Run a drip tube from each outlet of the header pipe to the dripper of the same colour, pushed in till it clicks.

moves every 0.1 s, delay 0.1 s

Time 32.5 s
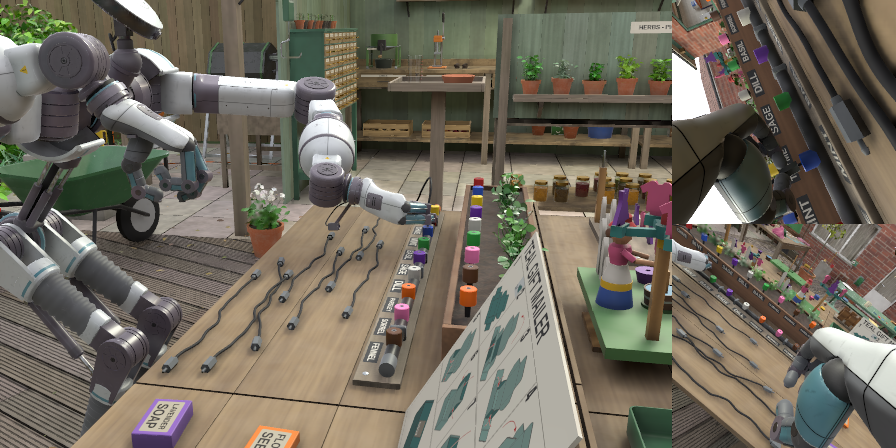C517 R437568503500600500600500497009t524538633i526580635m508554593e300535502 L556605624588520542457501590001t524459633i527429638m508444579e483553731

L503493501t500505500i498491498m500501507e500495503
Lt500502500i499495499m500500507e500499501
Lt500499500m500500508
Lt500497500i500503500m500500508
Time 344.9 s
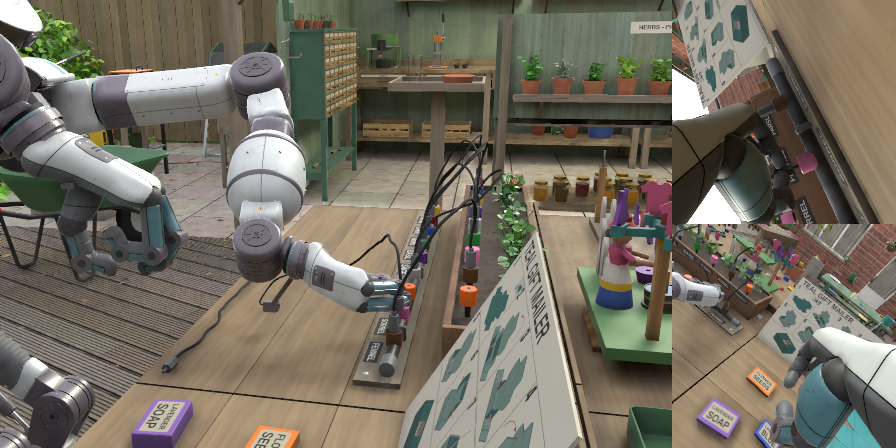C517 R447568422501600500600499497009t524537633i526579635m508554593e317538378 L531607507588520542457500590000t524456634i527430636m509444579e462532604

hold
hold
L499503500
L500504500e500499498
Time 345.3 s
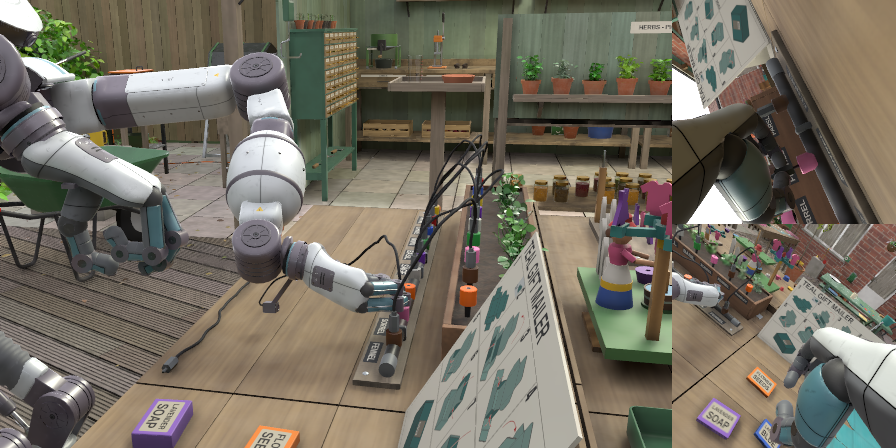C517 R447568422501600500600499497009t524537633i526579635m508554593e317538378 L531607507588520542457500590000t524456634i527430637m509444579e462532604

L501505500e500500498
L501505500e500501499
L501506500e500502499
L501507500
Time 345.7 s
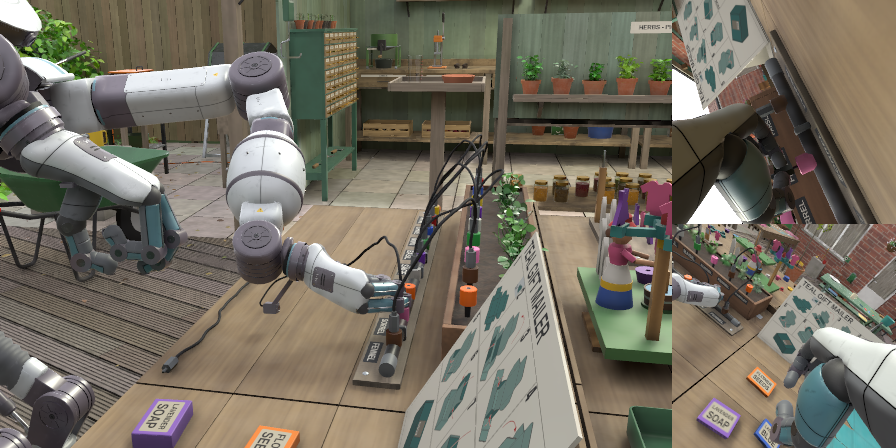C517 R446568422501600500600499497009t524537633i526579635m508554593e317538378 L532607507588520542457500590000t524456634i527430637m509444579e462532603

L500507500
L500506500
hold
hold
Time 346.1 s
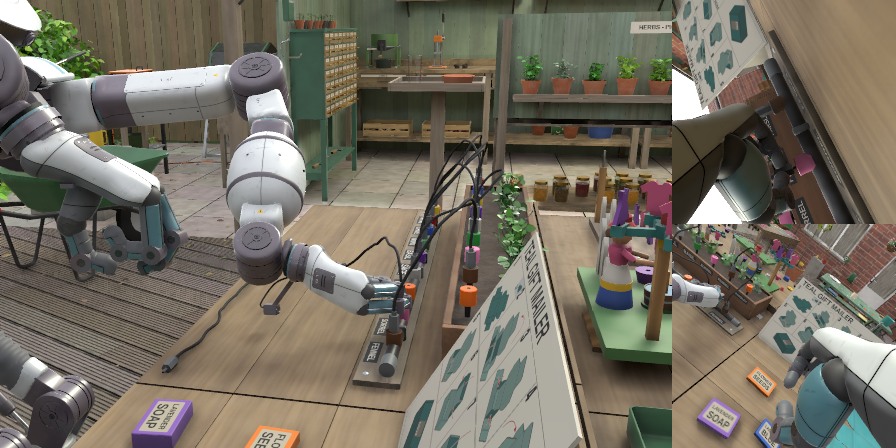C517 R446568422501600500600499497009t524537633i526579635m508554593e317538378 L532608507588520542457500590000t524456634i527430637m509444579e462532603

L500504501t504480489i504520487
L500503501t501495498i501505498
L500501501t500501500i499500500
L500499501i499499500
L501493501t500501500
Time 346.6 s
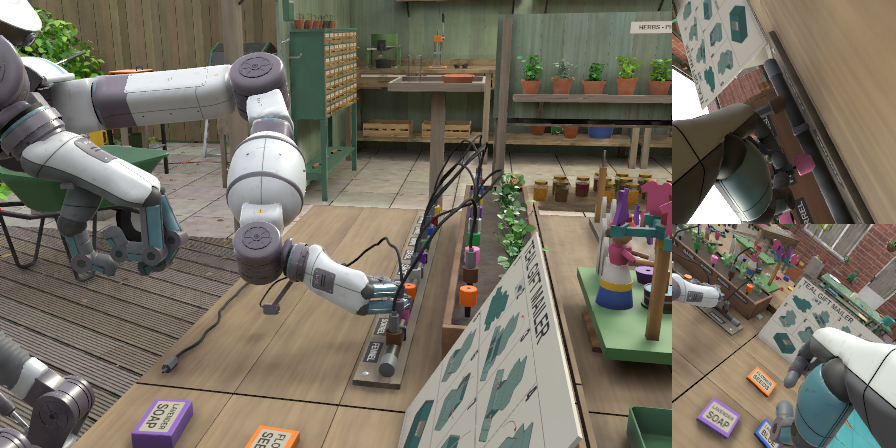C517 R447568422501600500600499497009t524537633i526579635m508554593e317538378 L531608507588520542457500590000t523457634i527429637m509444579e462532604

L502488501t500501500i500499500
L503486502t500504499i500496499e499490504
L504489502t500507499i499493499m500501505e499491503
L503494501t500504500i499495499m500500507e499494501
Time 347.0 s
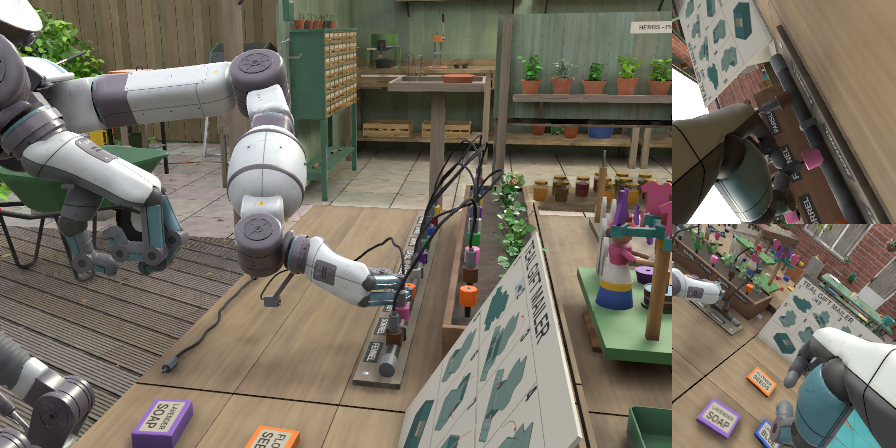C517 R447568422501600500600499497009t524537633i526579635m508554593e317538378 L532603508588520542457500590004t524460634i527426636m509444579e461529605

Lt501500500m500500507
Lm500500507
Lt500497500i500503500m500501508
L500500500t500494500i501506500
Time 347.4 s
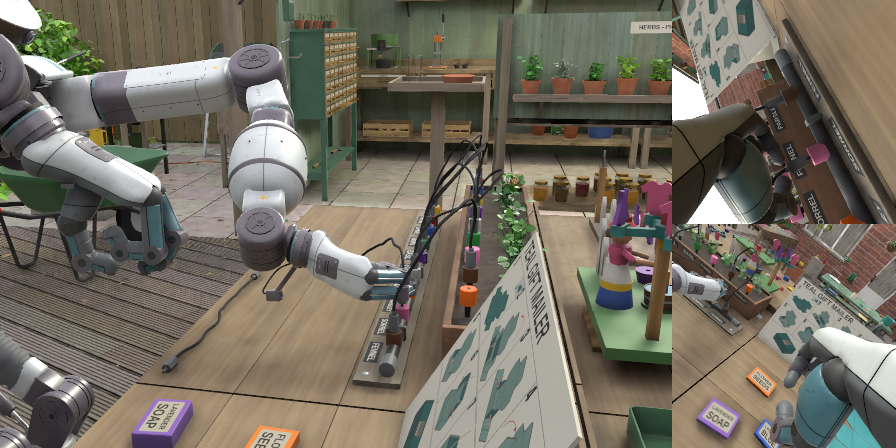C517 R447568422501600500600499497009t524537633i526579635m508554593e316538378 L533602508588520542457500590007t524461633i526422636m509445589e461528605

Lt500495500
Li501506500
Lt500497500i501506500
Li501506500
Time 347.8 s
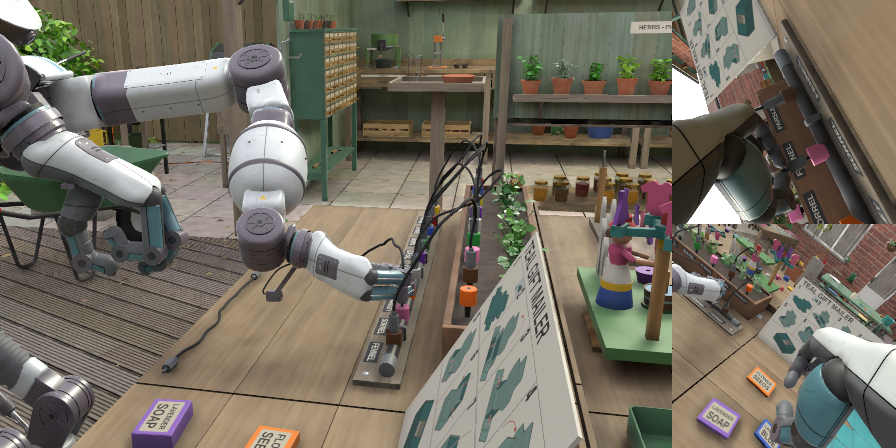C517 R447568422501600500600499497009t524537633i526579635m508554593e316538378 L533602508588520542457500590000t524456633i527429636m509445593e461528605

Lt500496500
Lt500496500i501506499
Lt500495499i501506498
Lt500499499i500502499
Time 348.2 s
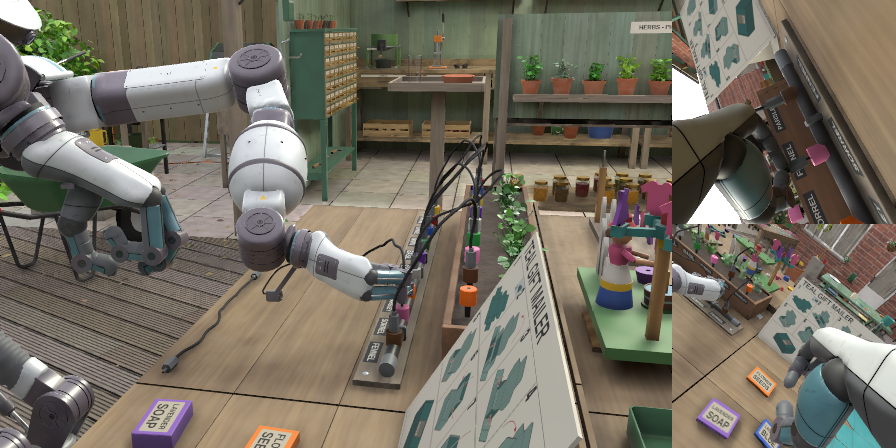C517 R447568422501600500600499497009t524537633i526579635m508554593e316538378 L533602508588520542457500590000t524454634i528434637m509445593e461528605

Lt502488494i502511493m500500498
Lt502481489i503518488m500501496
Lt502485492i502514491
L500504501t502484491i502516489m500500496
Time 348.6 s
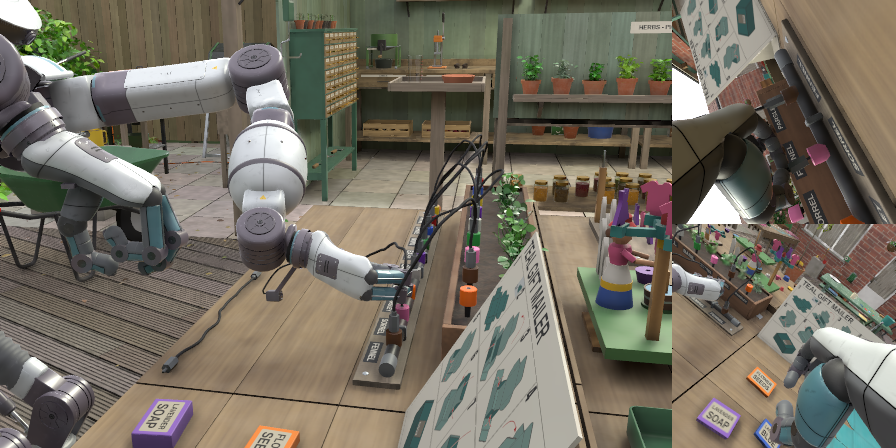C517 R447568422501600500600499497009t524537633i526579635m508554593e316538378 L533602508588520542457500590000t525451633i529436636m509446590e461528605

L501506501t503481489i504519487m500500496
L501509501t504478487i505521485m500500496
L501513501t505476484i506523482m500500496
L501515501t505474482i506526479m500500496
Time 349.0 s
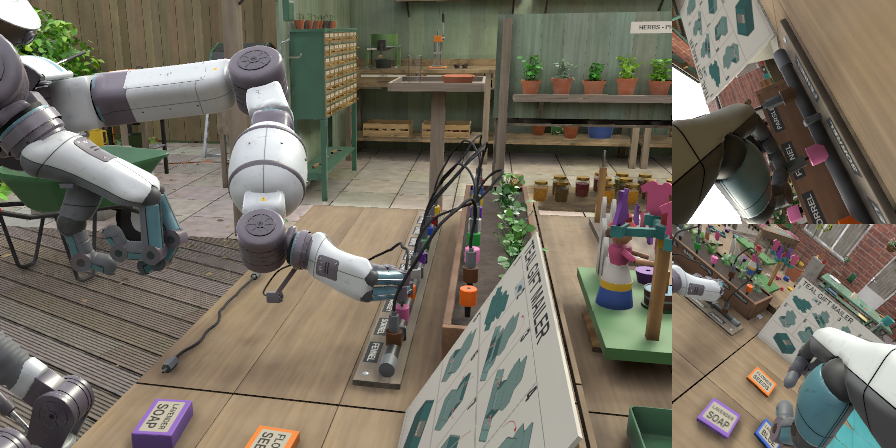C517 R446568422501600500600499497009t524537633i526579635m508554593e316538378 L533603508588520542457500590000t524450633i528436636m509446586e461529605

L501517501t505473481m500500496
L501518501m500500496
L502516502i506527479m500499497
Lm500499498
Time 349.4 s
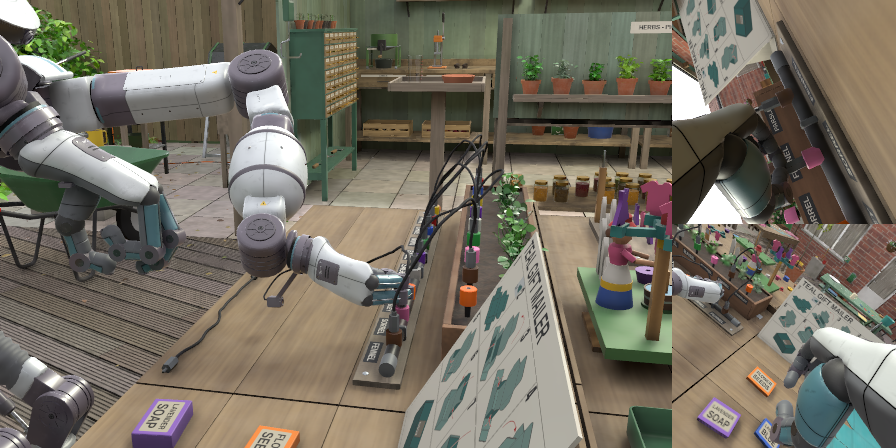C517 R446568422501600500600499497009t524537633i526579635m508554593e316538378 L533604508588520542457501590000t524450633i528435635m509446580e462531605

Lm500499499
Lm500499499
hold
hold
